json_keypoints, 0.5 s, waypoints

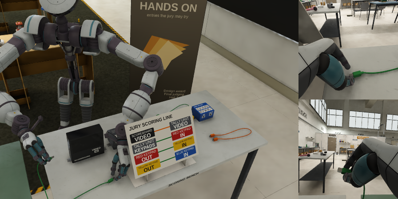R 877 173 249, 34 71 -62, 78 16 61, 8, tips 21 43 153, 30 72 155, 6 71 154. L 759 483 33, 38 -33 -87, -73 -69 -6, 11, tips 21 -36 153, 23 -80 155, 8 -54 93. Base. Camera 1728 682 1268, -81 -3 -58, -9 99 6
{"right": {"points": [835.6, 87.8, 323.3, 865.7, 170.8, 240.8, 887.8, 175.2, 258.1], "thumb": [21.2, 42.9, 152.9], "index": [29.9, 72.1, 155.2], "middle": [5.9, 71.2, 154.0]}, "left": {"points": [713.5, 522.1, 137.0, 747.7, 472.4, 32.1, 770.2, 493.7, 34.0], "thumb": [21.4, -35.7, 153.0], "index": [23.5, -80.3, 154.8], "middle": [8.3, -54.1, 92.8]}, "base": [0.0, 0.0, 0.000]}

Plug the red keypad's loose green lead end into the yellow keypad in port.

{"right": {"points": [835.4, 87.8, 323.7, 868.8, 171.5, 243.8, 884.3, 174.6, 256.1], "thumb": [24.2, 65.9, 144.9], "index": [29.2, 55.1, 148.9], "middle": [6.3, 64.6, 151.2]}, "left": {"points": [724.8, 509.5, 120.5, 762.2, 462.8, 15.9, 778.8, 478.5, 17.3], "thumb": [20.9, -41.3, 153.0], "index": [23.5, -73.8, 154.9], "middle": [8.0, -54.4, 92.8]}, "base": [0.1, 0.0, 0.000]}
